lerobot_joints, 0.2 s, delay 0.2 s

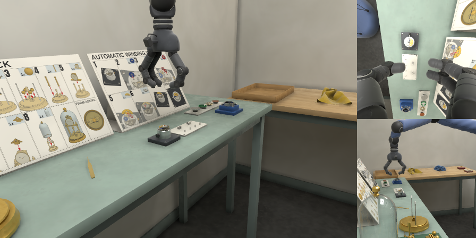R joints 111 20 -119 77 -72 23 136, 921 -132 161, 1 1 -100, 99 16 1, 48, tips 0 -36 158, 15 35 160, -15 34 160. Torso joints 686. Base. Camera 256 434 314, 70 -66 -29, -69 -72 -2
{"j1.pos": 110.8, "j2.pos": 20.3, "j3.pos": -119.2, "j4.pos": 77.2, "j5.pos": -72.1, "j6.pos": 23.2, "j7.pos": 136.4, "grip.pos": 32, "thumb_x.pos": 0.0, "thumb_y.pos": -36.2, "thumb_z.pos": 158.3, "index_x.pos": 15.2, "index_y.pos": 34.5, "index_z.pos": 160.1, "middle_x.pos": -15.2, "middle_y.pos": 34.2, "middle_z.pos": 160.1, "t1.pos": 686.0, "forward.pos": 0.0, "left.pos": 0.0, "turn_left.pos": 0.0}

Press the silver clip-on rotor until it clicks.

{"done": true}
